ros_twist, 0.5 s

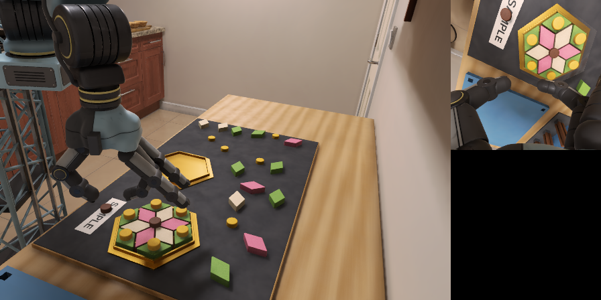R 437 -554 125, 0 0 -100, 100 6 0, 41, tips 0 -36 160, 30 124 157, 0 28 160, -30 124 157. Camera 610 -1038 478, 4 89 -46, 100 -2 5

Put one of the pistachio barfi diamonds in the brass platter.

twist: {linear: {x: 0.015, y: -0.003, z: -0.019}, angular: {x: 0.01, y: 0.01, z: -0.17}}
gripper: {position: 0.039}
thumb: {thumb_x: 0.000, thumb_y: 0.000, thumb_z: -0.001}
index: {index_x: 0.000, index_y: -0.001, index_z: -0.001}
middle: {middle_x: 0.000, middle_y: 0.000, middle_z: -0.001}
ring: {ring_x: 0.000, ring_y: -0.001, ring_z: -0.001}
